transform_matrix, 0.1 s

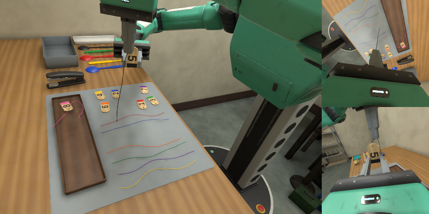R 553 -114 232, 35 94 0, 94 -35 1, 29. L 580 -68 296, -3 -4 -100, 79 -62 0, 0. Base. Camera 746 374 483, -43 -67 -60, -88 45 13
right matrix: -0.006 0.938 0.347 0.553 0.004 -0.347 0.938 -0.114 1.000 0.007 -0.002 0.232; gripper: 0.029
left matrix: 0.615 0.787 -0.035 0.580 0.786 -0.616 -0.044 -0.068 -0.056 0.000 -0.998 0.296; gripper: 0.000
base: 0.000 0.000 0.000

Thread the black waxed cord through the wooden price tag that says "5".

right matrix: -0.007 0.938 0.347 0.553 0.004 -0.347 0.938 -0.114 1.000 0.007 -0.001 0.232; gripper: 0.000
